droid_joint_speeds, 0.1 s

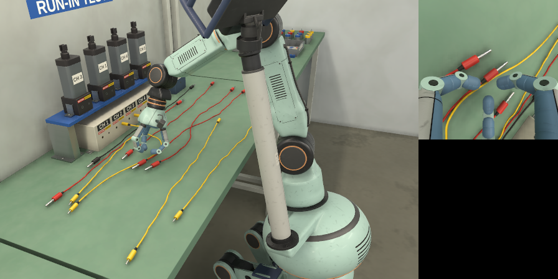R joints -24 0 111 23 50 -24, 385 255 38, -1 42 -91, 85 49 22, 28, tips 0 -22 133, 19 11 133, -19 11 133. Torso joints 30. Base. Camera -434 888 631, 57 -67 -48, -77 -64 -3

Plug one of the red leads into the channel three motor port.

[-0.01, 0.08, 0.03, 0.03, -0.10, -0.05, 0.80, 0.000, 0.000, 0.000, 0.000, 0.000, 0.000, 0.000, 0.000, 0.000, 0.000, 0.000, 0.000, 0.00]
